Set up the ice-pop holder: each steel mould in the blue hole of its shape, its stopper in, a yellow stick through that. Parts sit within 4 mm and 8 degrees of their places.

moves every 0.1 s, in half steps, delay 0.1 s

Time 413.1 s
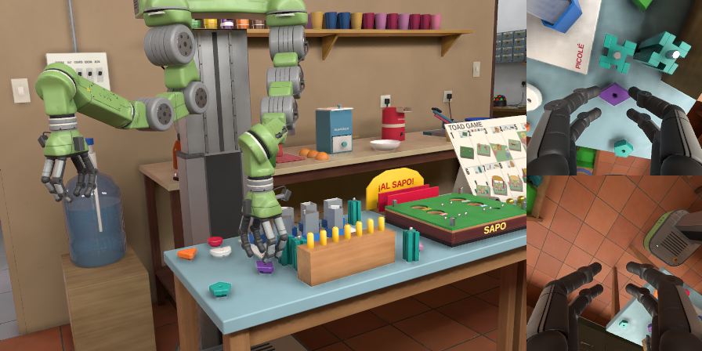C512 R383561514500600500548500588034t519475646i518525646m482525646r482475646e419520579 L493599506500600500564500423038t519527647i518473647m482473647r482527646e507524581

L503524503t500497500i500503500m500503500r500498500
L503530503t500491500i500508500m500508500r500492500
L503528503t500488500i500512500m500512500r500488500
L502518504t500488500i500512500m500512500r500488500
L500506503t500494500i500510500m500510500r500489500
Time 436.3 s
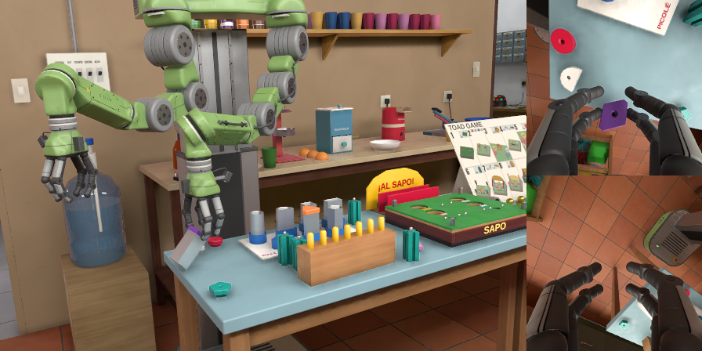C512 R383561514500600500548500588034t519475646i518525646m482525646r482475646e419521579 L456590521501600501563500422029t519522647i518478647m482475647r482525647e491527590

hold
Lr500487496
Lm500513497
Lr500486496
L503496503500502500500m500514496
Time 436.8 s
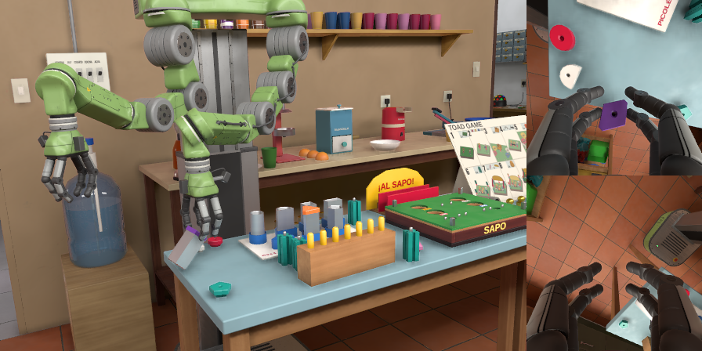C512 R383561514500600500548500588034t519475646i518525646m482525646r482475646e419521579 L456589521500600500562500422029t519522647i518478647m482475647r482525647e491528590

L509490505504512495500
L518486507506524490500r500485496
L520482507507530485500m500515496
L520482507510530482500
L519480508510530479500
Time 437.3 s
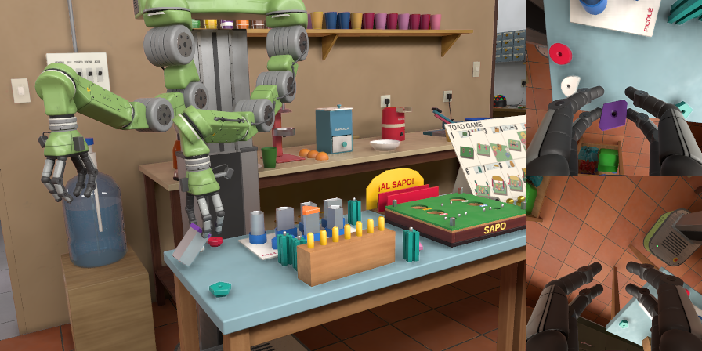C512 R383561514500600500548500588034t519475646i518525646m482525646r482475646e419521579 L460587522509599504548499412029t519522647i518478647m482475647r482524647e489523587

L519484508508530478500m500515495r500484495
L519486508506528477500m500516495
L518488510505528475500r500483495
L515490510505528475500
L517492511503526474500
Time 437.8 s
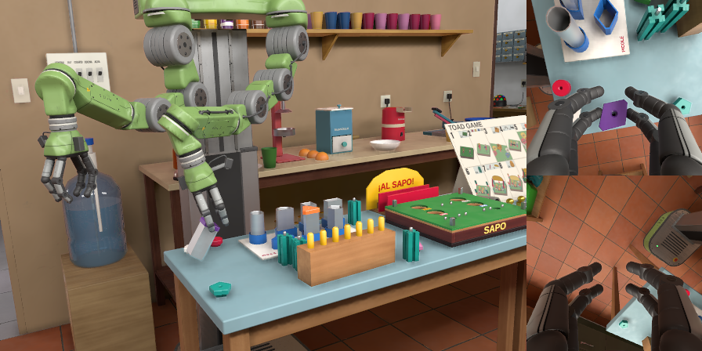C512 R383561514500600500548500588034t519475646i518525646m482525646r482475646e419521579 L466583523532595505521498402029t519522647i518478647m482476647r482525647e484518587

L517494511502526473500m500517495
L517498511502526473500r500482494
L515498510499526473500
L515500510498524472500
L513504513498524472500m500518494r500481494
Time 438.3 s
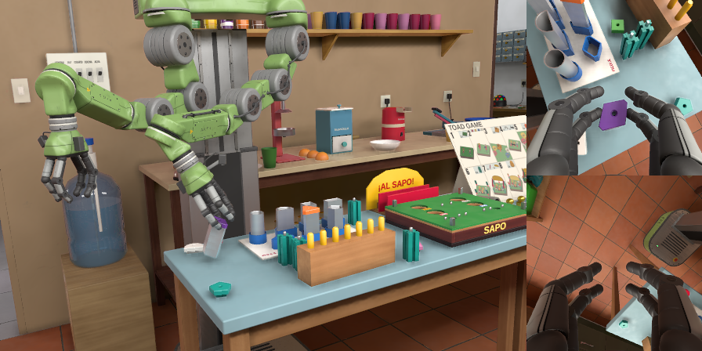C512 R383561514500600500548500588034t519475646i518525646m482525646r482475646e419521579 L470582525555584495496497400029t519522647i518478647m482476647r482524647e480518591

L511506512498524475500
L508508509497514485500
L503510505r500480494
L502508501m500519494
L502506501r500480493
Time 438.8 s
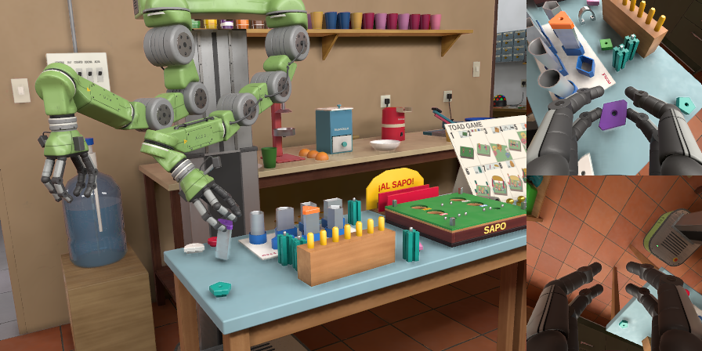C512 R383561514500600500548500588034t519475646i518525646m482525646r482475646e419521579 L473585526565574486483496402029t519522647i518478647m482476647r482524647e479521594

hold
Lr500479493
Lm500520493
hold
L500500503
L496500505r500479492
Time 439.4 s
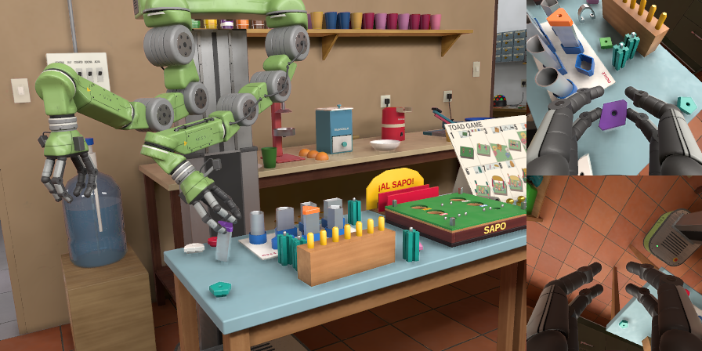C512 R383561514500600500548500588034t519475646i518525646m482525646r482475646e419521579 L472585526565574486483496402029t519522647i518478647m482476647r482524647e478521594

L491500505r500478492
L488502505m500521493
L491502505t500503500i500497500m500519493r500481493
L496502505t500509500i500492500m500513495r500487494
Lt500513500i500487500m500506496r500493496
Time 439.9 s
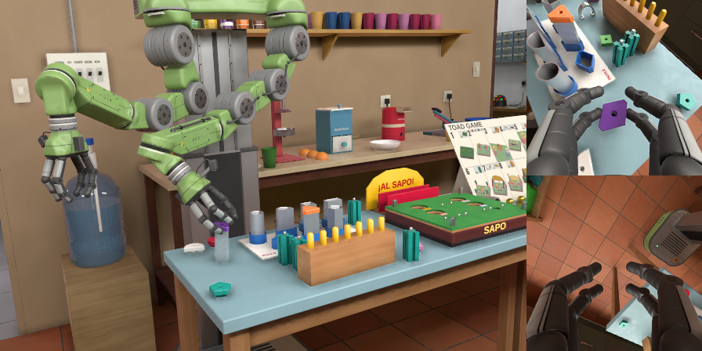C512 R383561514500600500548500588034t519475646i518525646m482525646r482475646e419521579 L470586526565574486483496402034t519525647i518475647m482476646r482524646e476519593

L502500504m500504496r500495496
Lm500502497r500497497
Lm500501498r500498498
Li500499500m500499500r500500499
Lm500498501r500502501
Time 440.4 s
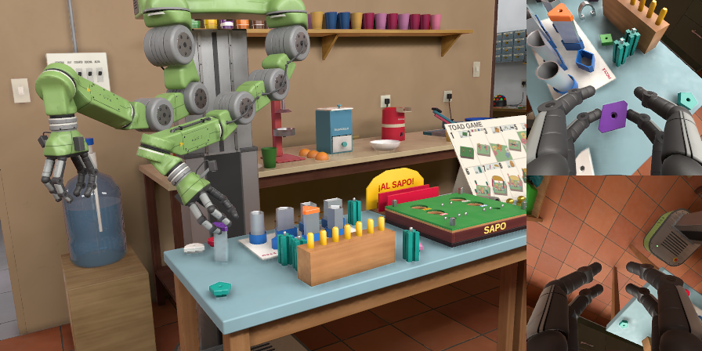C512 R383561514500600500548500588034t519475646i518525646m482525646r482475646e419521579 L470586526565574486483496402055t519535647i518465647m482474644r482525644e477520593

L500494503500502500500m500496501r500504501
L499482504505508507500m500495502r500505502
L498470506508516515500m500493502r500507502
L498470506512522520500r500507502
L499480504513526522500m500496501
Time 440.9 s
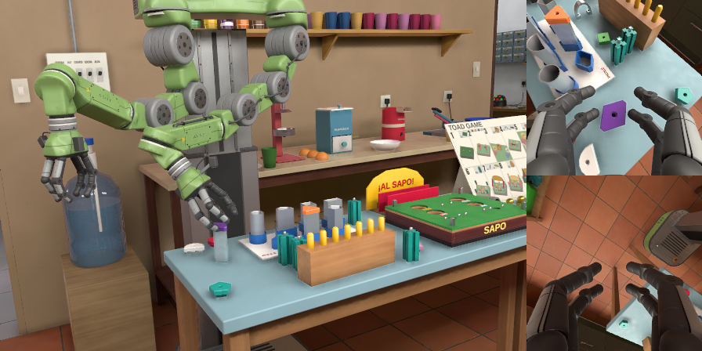C512 R383561514500600500548500588034t519475646i518525646m482525646r482475646e419521579 L469582527558580484475499403055t519535647i518465647m482468646r482532646e481523597

L502490501515526523500
L502494501515526523500
L502494501515526523500
L500496503515526523500
L502496501515526523500
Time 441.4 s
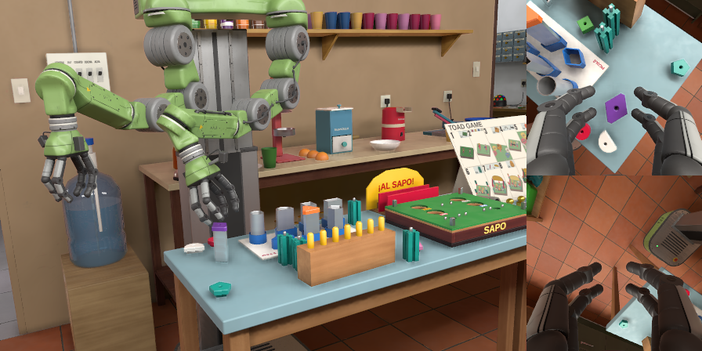C512 R383561514500600500548500588034t519475646i518525646m482525646r482475646e419521579 L468580527534593485449505414055t519536647i518465647m482465647r482535647e490526600

L502496501515526523500t500497500i500503500m500503500r500497500
L502496501515526523500t500495500i500505500m500505500r500495500
L502496501515524523500t500495500m500505500r500495500
L502496501515526523500t500494500i500505500m500505500r500495500
L500498500513526522500t500498500i500502500m500501500r500499500
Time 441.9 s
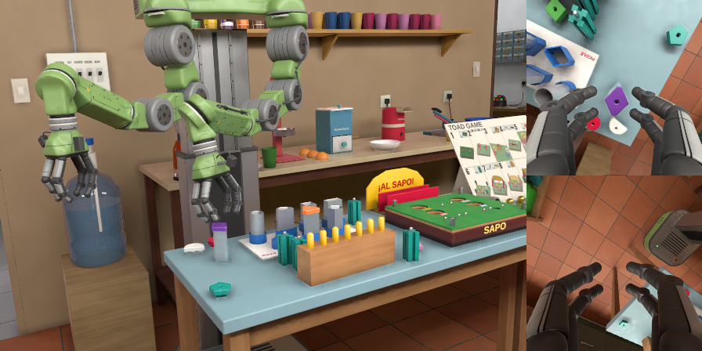C512 R383561514500600500548500588034t519475646i518525646m482525646r482475646e419521579 L467580527511599494428503430045t519530647i518469647m482470647r482530647e496526599

L499502502511520517500t500495499i500507499m500507499r500493499
L499502502508514512500t500498500i500502500m500503500r500497500
L500502503505508507500t500496499i500505499m500506499r500494499
Lt500500501i500500501m500499500r500501500
Lt500501500m500499500r500501500
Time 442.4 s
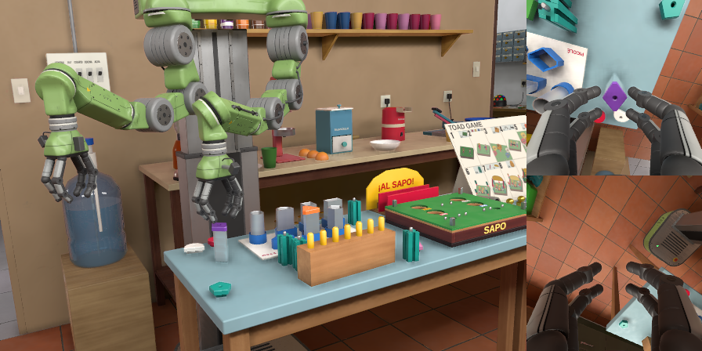C512 R383561514500600500548500588034t519475646i518525646m482525646r482475646e419521579 L467581526501600500421501439037t519526647i518474647m482474646r482526646e498525597

L500498503t500501500
L500500503499498502500
L497512503499496502500
L498524506500494500500t500497500i500504499m500503500r500498500
L498528506500494500500t500492500i500506499m500508500r500492500
L497526503t500490500m500510500r500489500
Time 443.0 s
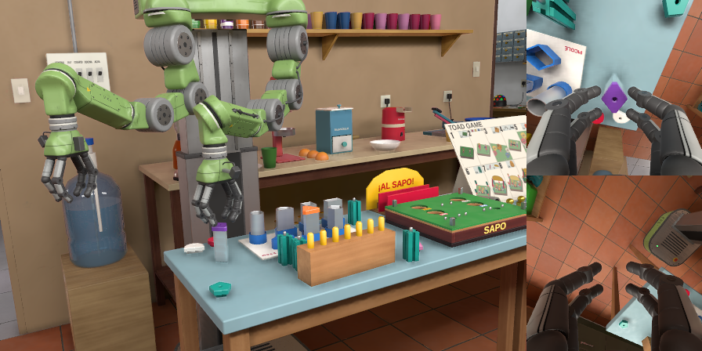C512 R383561514500600500548500588034t519475646i518525646m482525646r482475646e419521579 L466585527500600500423500436032t519524646i518476647m482476647r482525646e498527597

L500518503t500495500i500505500m500505500r500495500
Lt500496500i500504500m500505500r500495500
Lt500501500i500504500m500500499r500499500
Lt500499500i500501500m500501500
L502502501t500496499i500505499m500506498r500494498
Lt500492497i500509497m500511497r500489496
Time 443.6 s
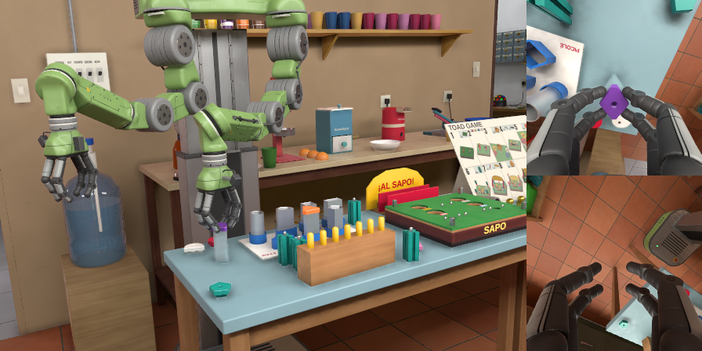C512 R383561514500600500548500588034t519475646i518525646m482525646r482475646e419521579 L466588527500600500423500436020t519517646i518481646m482481646r482518646e498528597

L500498503t500491496i500512495m500514495r500486495
L502494504500498500500t500492497
L503482503500492500500t500494498i500509497m500511496r500490496
L506468502500484500500t500496499i500506498m500509497r500492497
L516464508500476500500
L527468512500468500500t499495498i500507498r500491497
